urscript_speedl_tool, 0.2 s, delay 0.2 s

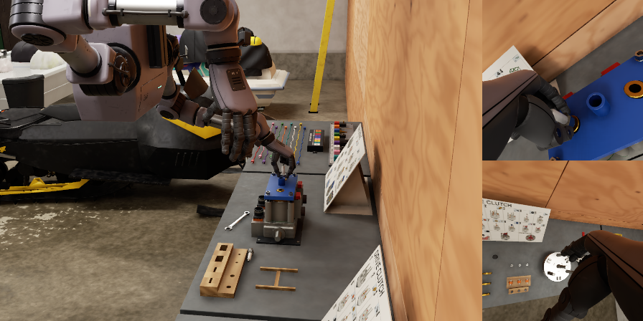R -36 302 1008, -35 89 29, 61 46 -64, 96, tips 15 -12 123, 26 105 124, 5 106 125, -16 106 122, -40 102 103. L 143 756 1967, 0 100 1, -100 0 8, 13, tips 14 -32 124, 22 -62 126, 5 -59 125, -12 -41 58, -27 -38 53. Base. Camera 1753, -1 33 94, 100 2 0

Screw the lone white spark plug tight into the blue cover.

speedl(in_tool([0.000, 0.000, 0.000, 0.00, 0.00, 0.00]), a=5) # right
rq_move(0) # right
set_thumb([0.000, 0.000, 0.000]) # right
set_index([0.000, 0.000, 0.000]) # right
set_middle([0.000, 0.000, 0.000]) # right
set_ring([0.000, 0.000, 0.000]) # right
set_little([0.000, 0.000, 0.000]) # right
speedl(in_tool([0.000, 0.000, 0.000, 0.01, 0.00, 1.64]), a=5) # left
rq_move(255) # left
set_thumb([0.006, 0.004, 0.004]) # left
set_index([0.000, 0.000, 0.000]) # left
set_middle([0.000, 0.000, 0.000]) # left
set_ring([0.000, 0.000, 0.000]) # left
set_little([0.000, 0.000, 0.000]) # left
set_base([0.000, 0.000, 0.00])
